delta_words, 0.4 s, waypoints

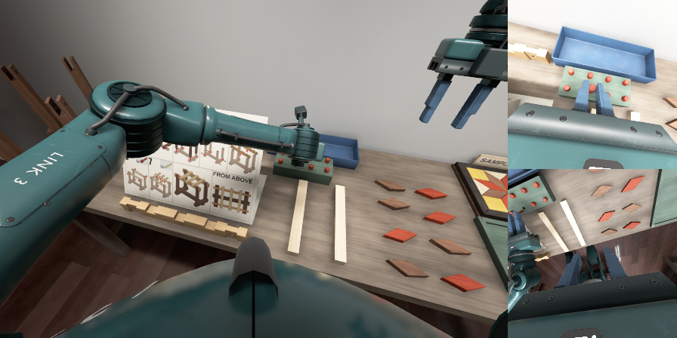R 348 223 327, -9 97 -24, 94 0 -34, 43. L 138 429 461, 19 71 68, 96 1 -27, 13. Base. Head 0 48. Camera 1351, 0 74 67, 100 0 0

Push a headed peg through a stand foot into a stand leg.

R right 0 L left 11 up 73 near 77 tipaway 1 cw 11 tipleft 11 close 13 B500500500 E500499
